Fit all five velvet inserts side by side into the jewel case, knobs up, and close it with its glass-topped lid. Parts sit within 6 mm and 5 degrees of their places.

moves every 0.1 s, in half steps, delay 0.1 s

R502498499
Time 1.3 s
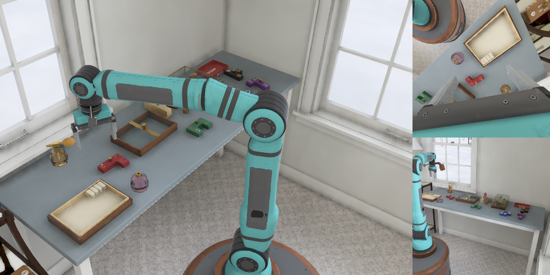C538 R413732543500600500411500454110

B502496500
B506487500
B512474500
B518461500
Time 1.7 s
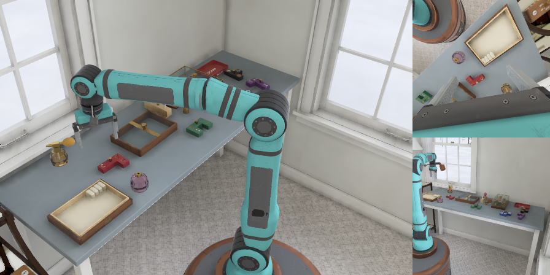C538 R415732545500600500411500454110

B523451500
B526444500
B527441500
B527441500
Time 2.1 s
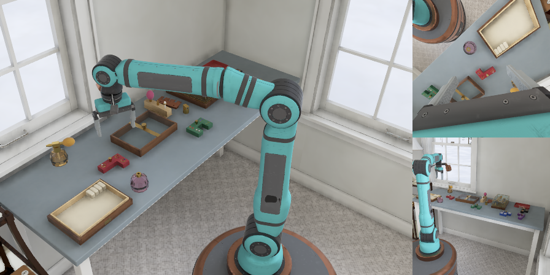C538 R429732563500600500411500454110

B525444500
B522451500
B518461500
B513474500
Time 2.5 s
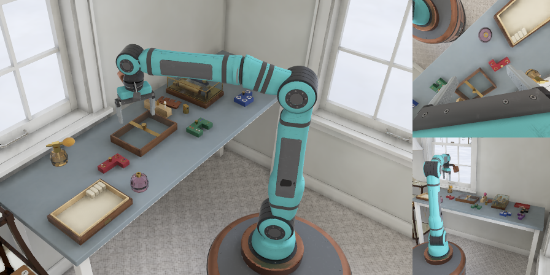C538 R444732582500600500411500454110

R501498498 B506487500
hold
hold
hold
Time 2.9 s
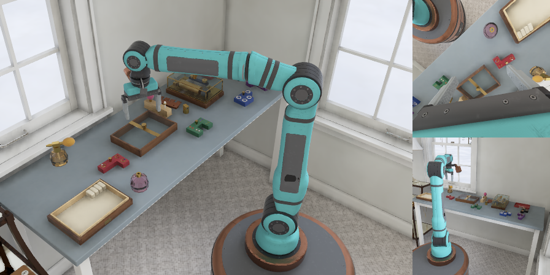C538 R447732586500600500411500454110

hold
hold
hold
hold
R505498504500502500460
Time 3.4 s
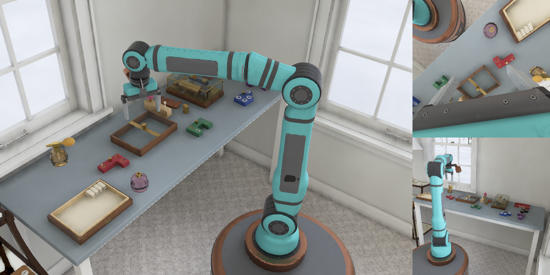C538 R447732586500600500411500454110

R511498512500504500460
R523502528500510500460
R536506546500516500460
R551516568500524500470
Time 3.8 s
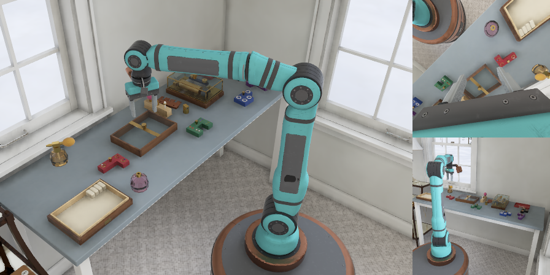C538 R449732589500600500410500457060

R562524586500530500500
R570536594502534501500
R571544597502534501500
R571558597502534501500
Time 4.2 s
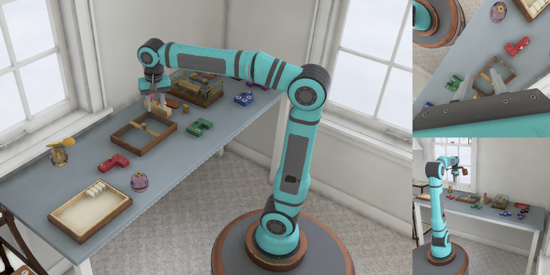C538 R460738605500600500403500476040

R570566599500534500500
R572574599500536500500
R572578599502536499500
R572580599502534499500
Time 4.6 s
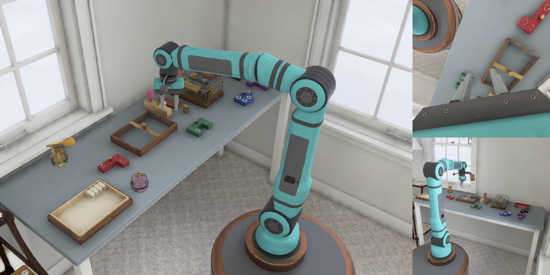C538 R470749620500600499400500494040

R570582599502534499500
R570584599502534499500
R570584599502534499500
R569582596502534499500
